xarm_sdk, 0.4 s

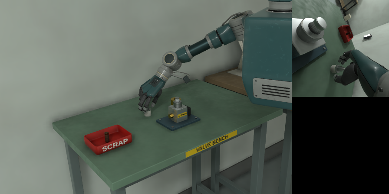R 609 -226 39, 37 -4 -93, 11 99 0, 45, tips 15 18 124, 23 77 125, 6 77 125, -10 40 66, -21 39 59. Base. Camera -107 854 604, 52 -77 -37, -84 -54 -6
arm.set_servo_cartesian([608.8, -226.4, 38.8, -179.9, 21.9, 173.8])
arm.set_gripper_position(395)
arm.move_thumb(15.5, 17.6, 124.3)
arm.move_index(23.2, 77.3, 125.1)
arm.move_middle(5.9, 77.2, 125.1)
arm.move_ring(-9.9, 40.1, 65.7)
arm.move_little(-21.0, 39.3, 58.8)
base.move(0.0, 0.0, 0.0)

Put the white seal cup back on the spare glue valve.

arm.set_servo_cartesian([608.7, -226.1, 23.5, -180.0, 22.0, 173.8])
arm.set_gripper_position(362)
arm.move_thumb(14.5, 18.4, 124.0)
arm.move_index(23.2, 75.4, 125.3)
arm.move_middle(6.0, 75.4, 124.3)
arm.move_ring(-9.8, 40.0, 66.7)
arm.move_little(-20.8, 38.5, 59.2)
base.move(0.0, -0.1, 0.0)
